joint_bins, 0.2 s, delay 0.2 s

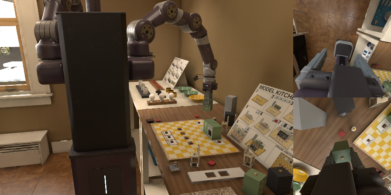R joints 69 57 36 58 0 28 61, 225 -612 111, 1 -1 -100, -76 65 -1, 47. L joints -13 36 19 97 0 28 13, 452 99 255, 0 0 -100, 0 -100 0, 94. Torso joints 910. Base. Camera -904 -56 493, 95 -15 -28, -16 -99 -2

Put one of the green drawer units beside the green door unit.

147 109 144 151 125 107 159 95 128 128 128 128 128 128 128 255 128 128 128 128
